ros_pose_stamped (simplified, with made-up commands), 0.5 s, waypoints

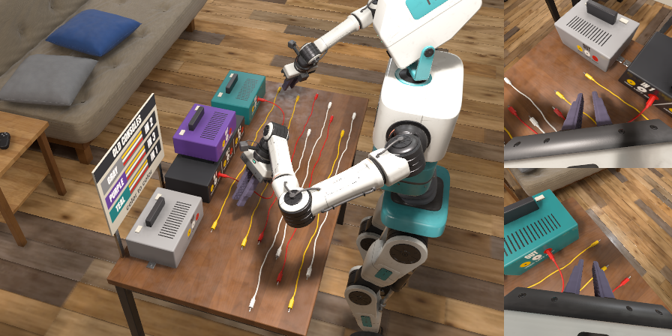R 525 -405 95, 37 -34 -86, -69 -72 -1, 22. L 513 245 95, 35 37 -86, 73 -68 1, 22. Base. Camera 115 1309 1343, 23 -68 -70, -95 -31 -1
right_pose: {position: {x: 0.5245, y: -0.4046, z: 0.0954}, orientation: {x: 0.896, y: -0.359, z: 0.245, w: 0.094}}
right_gripper: {position: 0.0219}
left_pose: {position: {x: 0.5126, y: 0.2450, z: 0.0953}, orientation: {x: -0.885, y: -0.386, z: -0.241, w: 0.102}}
left_gripper: {position: 0.0221}
base: {forward: 0.0000, left: 0.0000, turn_left: 0.000}

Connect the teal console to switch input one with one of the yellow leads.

right_pose: {position: {x: 0.4923, y: -0.4425, z: 0.0635}, orientation: {x: 0.770, y: -0.582, z: 0.206, w: 0.158}}
right_gripper: {position: 0.0224}
left_pose: {position: {x: 0.4674, y: 0.3242, z: 0.0648}, orientation: {x: -0.739, y: -0.621, z: -0.200, w: 0.165}}
base: {forward: -0.0002, left: 0.0000, turn_left: 0.000}
